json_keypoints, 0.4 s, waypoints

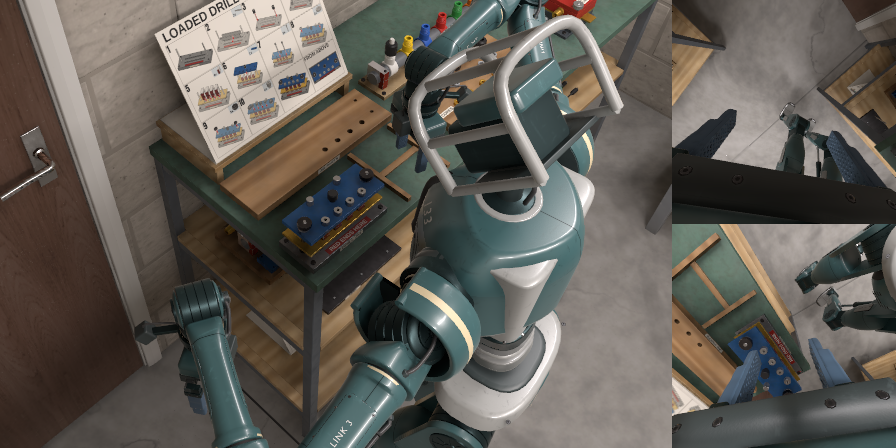R 264 -166 244, 0 1 -100, -89 46 0, 59. L 302 382 186, 0 0 -100, 39 -92 0, 110. Base. Camera -129 747 1286, 31 -52 -79, -83 -56 4
{"right": {"points": [263.0, -167.6, 363.6, 298.4, -184.4, 243.6, 228.7, -147.9, 243.7]}, "left": {"points": [302.2, 382.3, 305.5, 327.8, 322.6, 185.5, 276.8, 442.2, 185.6]}, "base": [0.0, 0.0, 0.000]}

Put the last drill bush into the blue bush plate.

{"right": {"points": [252.8, -169.9, 353.5, 296.6, -192.4, 233.2, 208.0, -145.8, 233.9]}, "left": {"points": [302.4, 382.5, 305.6, 328.1, 322.9, 185.6, 277.1, 442.5, 185.7]}, "base": [-0.1, -0.1, 0.000]}
